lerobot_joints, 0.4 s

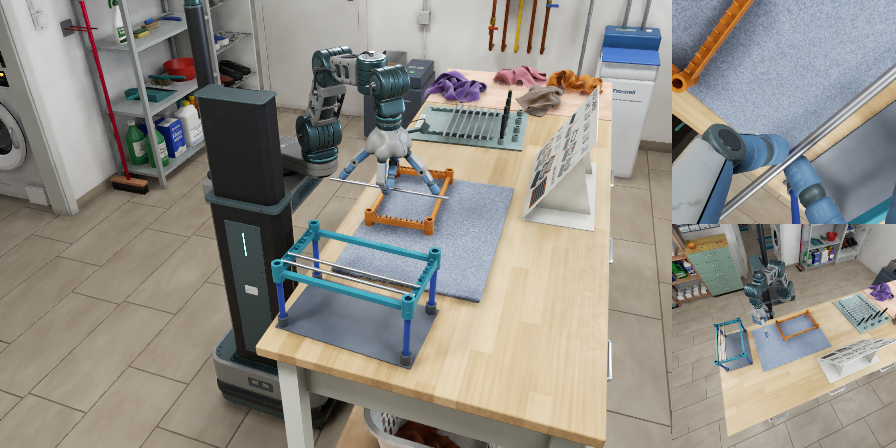R joints 106 26 21 67 -1 92 49, -260 -470 1098, 0 0 -100, -100 -1 0, 2, tips 0 -8 156, 117 0 143, 0 13 156, -117 0 144. Torso joints 572. Base. Camera -1454 -871 1812, 76 35 -55, 39 -92 -4
{"j1.pos": 105.8, "j2.pos": 25.7, "j3.pos": 21.4, "j4.pos": 66.8, "j5.pos": -0.7, "j6.pos": 91.8, "j7.pos": 48.8, "grip.pos": 1, "thumb_x.pos": 0.0, "thumb_y.pos": -7.6, "thumb_z.pos": 156.1, "index_x.pos": 117.5, "index_y.pos": 0.0, "index_z.pos": 143.2, "middle_x.pos": 0.0, "middle_y.pos": 13.3, "middle_z.pos": 156.0, "ring_x.pos": -117.1, "ring_y.pos": 0.0, "ring_z.pos": 143.8, "t1.pos": 572.0, "forward.pos": 0.0, "left.pos": 0.0, "turn_left.pos": 0.0}

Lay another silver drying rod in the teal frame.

{"j1.pos": 107.3, "j2.pos": 26.2, "j3.pos": 28.1, "j4.pos": 57.9, "j5.pos": 2.9, "j6.pos": 93.7, "j7.pos": 47.4, "grip.pos": 0, "thumb_x.pos": 0.0, "thumb_y.pos": 4.6, "thumb_z.pos": 148.9, "index_x.pos": 111.3, "index_y.pos": 0.0, "index_z.pos": 147.6, "middle_x.pos": 0.0, "middle_y.pos": -8.6, "middle_z.pos": 142.0, "ring_x.pos": -110.9, "ring_y.pos": 0.0, "ring_z.pos": 148.2, "t1.pos": 572.4, "forward.pos": 0.0, "left.pos": 0.0, "turn_left.pos": 0.0}
